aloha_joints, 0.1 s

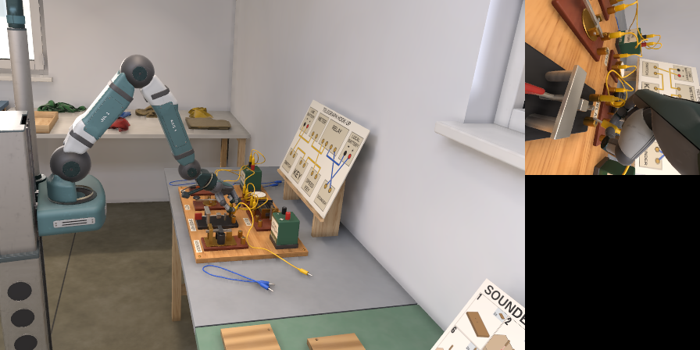R joints 1 30 129 -33 -55, 594 -24 79, 44 -50 -75, 76 65 2, 0, tips 18 36 107, 18 56 109, 7 45 63. Torso joints 649. Base. Camera 38 -1443 755, 39 86 -33, 92 -39 7
[0.009, 0.516, 2.253, -0.573, -0.955, 0.00, 0.018, 0.036, 0.107, 0.018, 0.056, 0.109, 0.007, 0.045, 0.063, 0.649, 0.000, 0.000, 0.000]

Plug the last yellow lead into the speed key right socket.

[0.010, 0.526, 2.249, -0.577, -0.960, 0.00, 0.022, 0.061, 0.089, 0.024, 0.032, 0.090, 0.007, 0.045, 0.062, 0.649, 0.000, 0.000, 0.000]
